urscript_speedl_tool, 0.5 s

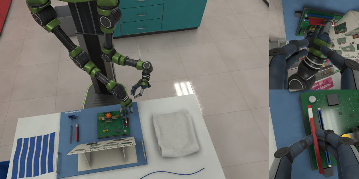R -106 1422 712, -8 86 -50, -99 -11 -2, 0, tips 0 -8 143, 12 10 146, -12 10 146. L -37 1304 828, -61 61 -51, 44 -27 -86, 24, tips 0 21 145, 12 -20 147, -12 -20 146. Base. Camera 2247, -2 83 56, 100 3 0

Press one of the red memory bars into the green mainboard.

speedl(in_tool([-0.013, -0.003, 0.022, 0.00, 0.00, 0.00]), a=5) # right
rq_move(255) # right
set_thumb([0.000, 0.000, 0.000]) # right
set_index([0.000, 0.000, 0.000]) # right
set_middle([0.000, 0.000, 0.000]) # right
speedl(in_tool([0.000, 0.000, 0.000, 0.00, 0.00, 0.00]), a=5) # left
rq_move(206) # left
set_thumb([0.000, 0.000, 0.000]) # left
set_index([0.000, 0.000, 0.000]) # left
set_middle([0.000, 0.000, 0.000]) # left
set_base([0.000, 0.000, 0.000])
